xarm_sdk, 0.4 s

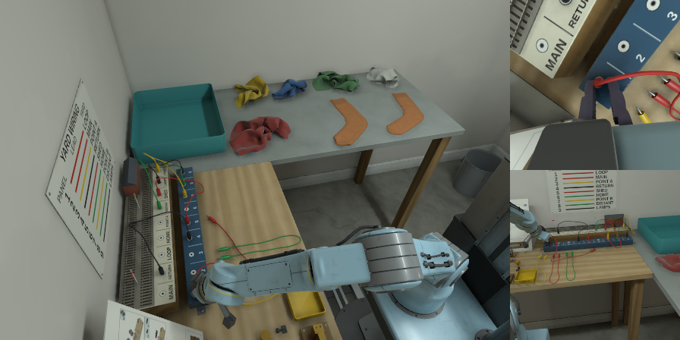R 695 -62 53, 43 -38 -82, -69 -73 -2, 17. Base. Camera 624 348 865, -14 -71 -69, -98 20 0
arm.set_servo_cartesian([695.3, -61.6, 52.6, -178.5, -35.2, -44.2])
arm.set_gripper_position(203)
base.move(0.0, 0.0, 0.0)

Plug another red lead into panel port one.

arm.set_servo_cartesian([690.8, -57.3, 65.5, -178.5, -35.2, -44.3])
